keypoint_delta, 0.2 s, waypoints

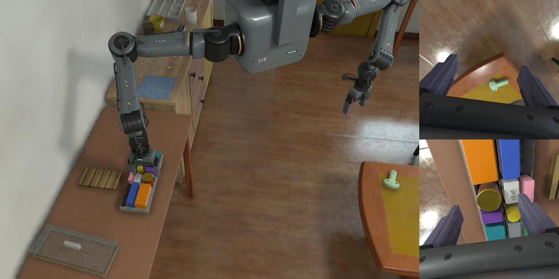R -282 1203 916, 0 100 0, -99 0 12, 87. L 661 1228 1303, 0 100 0, 86 0 51, 94. Base. Camera 1974, -2 74 67, 100 2 0

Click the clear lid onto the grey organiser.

R500500500500500500500500500 B500500545
